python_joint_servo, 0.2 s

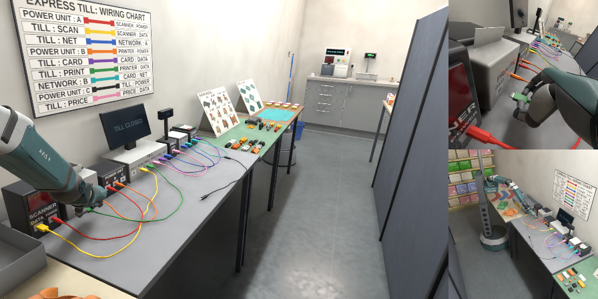R joints 44 81 58 -5 37, 628 -504 833, 43 9 -90, 29 -96 5, 5, tips 18 32 106, 18 60 109, 7 45 63. Torso joints 751. Base. Camera -165 -241 1343, 63 -69 -36, -73 -68 5
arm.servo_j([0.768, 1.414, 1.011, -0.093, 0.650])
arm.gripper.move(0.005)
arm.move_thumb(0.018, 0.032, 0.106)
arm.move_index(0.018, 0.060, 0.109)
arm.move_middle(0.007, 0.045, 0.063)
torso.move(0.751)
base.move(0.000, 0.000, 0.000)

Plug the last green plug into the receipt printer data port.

arm.servo_j([0.759, 1.425, 0.985, -0.080, 0.656])
arm.gripper.move(0.000)
arm.move_thumb(0.018, 0.041, 0.102)
arm.move_index(0.020, 0.049, 0.103)
arm.move_middle(0.007, 0.044, 0.063)
